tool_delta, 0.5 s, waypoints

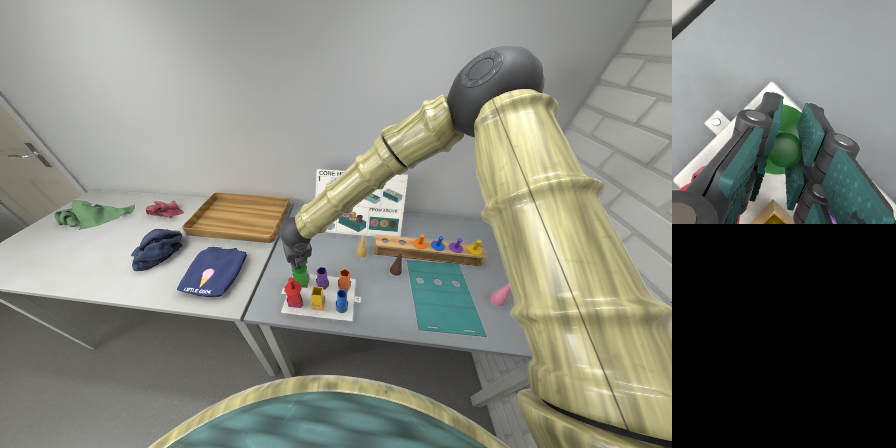R -137 632 514, -13 93 34, 93 0 37, 15. Base. Camera 1570, 0 66 75, 100 0 0

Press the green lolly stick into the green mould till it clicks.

R499499500500499500525 B500500500
